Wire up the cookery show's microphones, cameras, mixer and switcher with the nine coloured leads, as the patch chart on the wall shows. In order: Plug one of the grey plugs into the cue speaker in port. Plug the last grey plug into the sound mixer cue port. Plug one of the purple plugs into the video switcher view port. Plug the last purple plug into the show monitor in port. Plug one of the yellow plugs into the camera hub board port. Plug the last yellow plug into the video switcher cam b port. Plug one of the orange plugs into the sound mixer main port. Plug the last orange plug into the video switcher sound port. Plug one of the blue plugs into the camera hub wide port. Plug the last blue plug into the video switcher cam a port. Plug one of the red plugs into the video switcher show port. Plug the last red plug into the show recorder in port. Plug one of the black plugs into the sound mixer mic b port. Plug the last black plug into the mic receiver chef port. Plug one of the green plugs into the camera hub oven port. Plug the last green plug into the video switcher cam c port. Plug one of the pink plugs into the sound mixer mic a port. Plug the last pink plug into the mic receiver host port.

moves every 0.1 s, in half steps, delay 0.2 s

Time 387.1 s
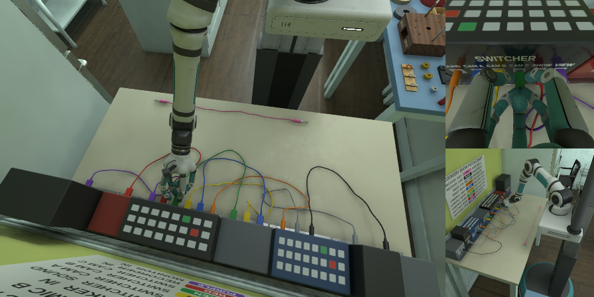C566 R450668282482564425454562564024t500472646i527491647m503511645r512483593l491502644e495536359

hold
R498498488
R498498492
R499500498
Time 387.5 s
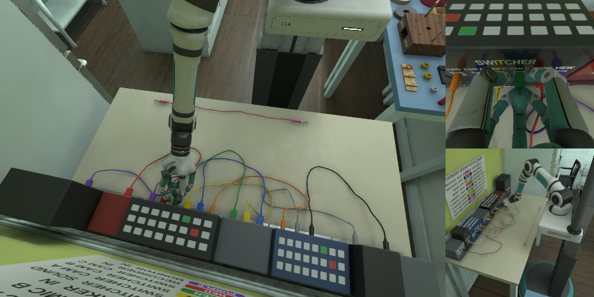C566 R450667281482564425454562564024t500472646i527491647m502511645r512483593l490502644e495536358

R502500504
R503500505l512503492
R503498505
hold
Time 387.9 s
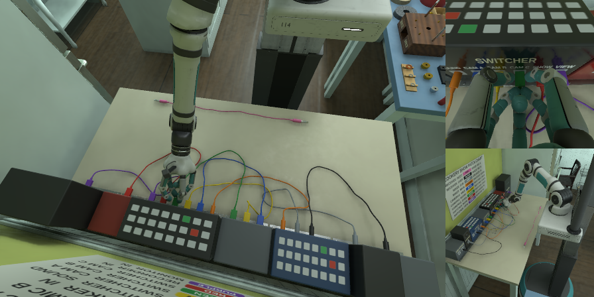C566 R450668282482564425454562563023t500472646i527491647m504508645r512483593l492499644e495536359

R502498504
Rl511506492
hold
Rm492493494
hold
R502498504
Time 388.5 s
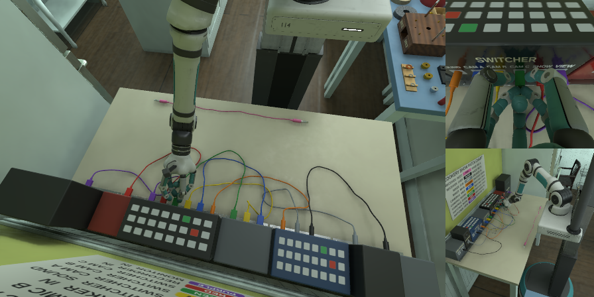C566 R450668282482563425453562563023t500472646i527491647m505507645r512483593l494498643e495536359

R500498504
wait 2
Rm503505500l493498501
R502498504m504506500
hold
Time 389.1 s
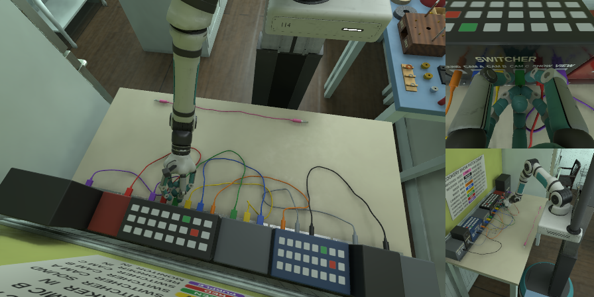C566 R450668282482563424453562563022t500472646i527491647m505507645r512483593l494498643e495536359

Rm503503501l494498502
Rm500499502l499499502
Rm498497501l501500502
Rm498497501
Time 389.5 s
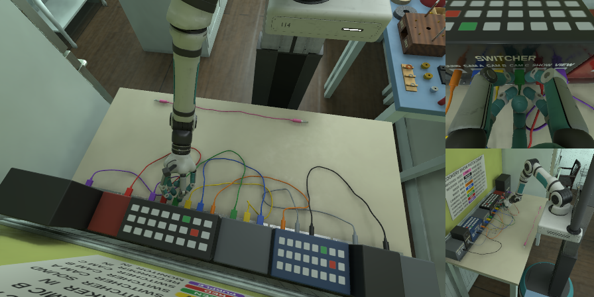C566 R450668283482563425454562563027t500472646i527491647m509512645r512483593l487496644e495536359

Rm499499501
hold
hold
hold
